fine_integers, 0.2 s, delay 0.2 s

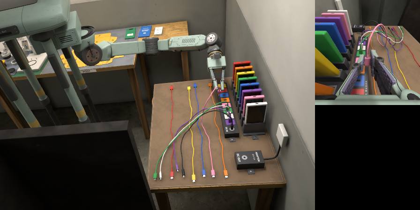R 783 -307 867, -23 -84 -49, -97 26 0, 15. Base. Camera 403 -1226 1665, 7 75 -66, 97 -22 -15
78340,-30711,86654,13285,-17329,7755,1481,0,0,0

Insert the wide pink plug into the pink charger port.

79880,-34124,84971,11782,-15264,9097,0,-4,-20,-2
